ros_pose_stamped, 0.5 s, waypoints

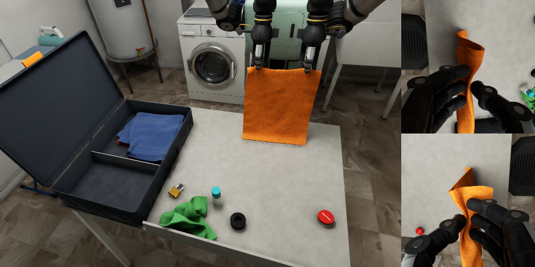R 395 -31 349, 19 -1 -98, -98 -3 -19, 5, tips 0 -11 145, 23 7 146, 0 11 147, -23 7 147. L 390 142 350, 19 1 -98, 98 2 19, 4, tips 0 12 145, 23 -8 147, 0 -10 147, -23 -8 146. Base. Camera 1267 105 853, -64 -31 -70, -34 93 -10
right_pose: {position: {x: 0.3954, y: -0.0313, z: 0.3493}, orientation: {x: -0.714, y: 0.694, z: -0.071, w: 0.064}}
right_gripper: {position: 0.0047}
right_thumb: {thumb_x: 0.0000, thumb_y: -0.0113, thumb_z: 0.1455}
right_index: {index_x: 0.0230, index_y: 0.0074, index_z: 0.1461}
right_middle: {middle_x: 0.0000, middle_y: 0.0110, middle_z: 0.1473}
right_ring: {ring_x: -0.0230, ring_y: 0.0073, ring_z: 0.1467}
left_pose: {position: {x: 0.3903, y: 0.1422, z: 0.3503}, orientation: {x: 0.695, y: 0.712, z: 0.069, w: 0.065}}
left_gripper: {position: 0.0039}
left_thumb: {thumb_x: 0.0000, thumb_y: 0.0118, thumb_z: 0.1453}
left_index: {index_x: 0.0230, index_y: -0.0078, index_z: 0.1465}
left_middle: {middle_x: 0.0000, middle_y: -0.0098, middle_z: 0.1470}
left_ring: {ring_x: -0.0230, ring_y: -0.0079, ring_z: 0.1463}
base: {forward: 0.0000, left: 0.0000, turn_left: 0.000}

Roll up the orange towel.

right_pose: {position: {x: 0.3800, y: -0.0317, z: 0.3807}, orientation: {x: -0.713, y: 0.694, z: -0.071, w: 0.067}}
right_gripper: {position: 0.0000}
right_thumb: {thumb_x: 0.0000, thumb_y: -0.0088, thumb_z: 0.1441}
right_index: {index_x: 0.0230, index_y: 0.0069, index_z: 0.1466}
right_middle: {middle_x: 0.0000, middle_y: 0.0076, middle_z: 0.1458}
right_ring: {ring_x: -0.0230, ring_y: 0.0070, ring_z: 0.1467}
left_pose: {position: {x: 0.3741, y: 0.1411, z: 0.3819}, orientation: {x: 0.695, y: 0.713, z: 0.070, w: 0.065}}
left_gripper: {position: 0.0000}
left_thumb: {thumb_x: 0.0000, thumb_y: 0.0103, thumb_z: 0.1448}
left_index: {index_x: 0.0230, index_y: -0.0077, index_z: 0.1466}
left_middle: {middle_x: 0.0000, middle_y: -0.0077, middle_z: 0.1462}
left_ring: {ring_x: -0.0230, ring_y: -0.0078, ring_z: 0.1461}
base: {forward: 0.0000, left: 0.0001, turn_left: 0.001}
